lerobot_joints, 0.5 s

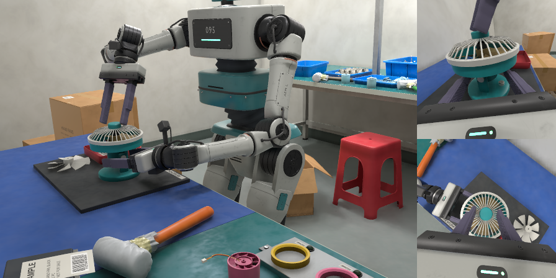R joints 77 17 -71 97 -123 86 46, 541 25 179, 43 23 -87, 48 -88 1, 58. L joints 21 13 -10 73 -86 71 -84, 538 34 66, 23 -96 -17, -97 -24 1, 93. Torso joints 368. Base. Camera 1099 1180 463, -59 -76 -27, -78 62 -5
{"right_j1.pos": 76.6, "right_j2.pos": 16.5, "right_j3.pos": -71.5, "right_j4.pos": 97.1, "right_j5.pos": -122.9, "right_j6.pos": 86.1, "right_j7.pos": 46.1, "right_grip.pos": 45, "left_j1.pos": 21.3, "left_j2.pos": 12.6, "left_j3.pos": -10.0, "left_j4.pos": 73.0, "left_j5.pos": -85.7, "left_j6.pos": 71.3, "left_j7.pos": -83.6, "left_grip.pos": 73, "t1.pos": 367.5, "forward.pos": 0.0, "left.pos": 0.0, "turn_left.pos": 0.0}

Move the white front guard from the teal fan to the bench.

{"right_j1.pos": 76.0, "right_j2.pos": 16.6, "right_j3.pos": -71.9, "right_j4.pos": 97.2, "right_j5.pos": -123.5, "right_j6.pos": 85.5, "right_j7.pos": 46.2, "right_grip.pos": 14, "left_j1.pos": 22.0, "left_j2.pos": 10.9, "left_j3.pos": -11.1, "left_j4.pos": 71.9, "left_j5.pos": -86.9, "left_j6.pos": 69.8, "left_j7.pos": -83.9, "left_grip.pos": 41, "t1.pos": 367.7, "forward.pos": 0.0, "left.pos": 0.0, "turn_left.pos": 0.0}
